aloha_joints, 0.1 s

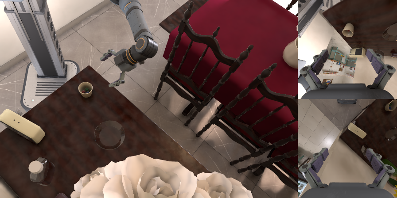R joints 107 -22 10 7 -115 24, 607 21 408, 0 0 -100, 0 100 0, 106. L joints 11 73 78 112 -102 -71, 432 449 189, 1 -64 -77, 92 30 -24, 106. Torso joints 823. Camera 965 471 1051, -43 15 -89, 6 99 14
[0.188, 1.277, 1.365, 1.946, -1.778, -1.248, 1.00, 1.872, -0.387, 0.168, 0.125, -2.014, 0.425, 1.00, 0.823]

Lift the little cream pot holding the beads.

[0.163, 1.101, 1.299, 1.916, -1.767, -1.562, 1.00, 1.863, -0.387, 0.185, 0.121, -2.024, 0.425, 1.00, 0.823]
